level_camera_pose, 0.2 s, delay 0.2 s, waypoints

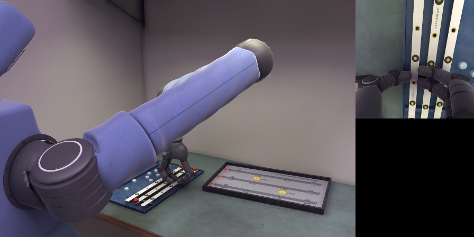R -25 619 1314, 0 100 0, -83 0 56, 10, tips 0 -17 158, 15 15 160, -15 15 160. Base. Camera 635, -1 26 97, 100 3 0
R494655579500600500417500556010t500500500i500500500m500500500 B500500500

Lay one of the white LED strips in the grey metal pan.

R494650579500600500418500557000t500503499i500498499m500498499
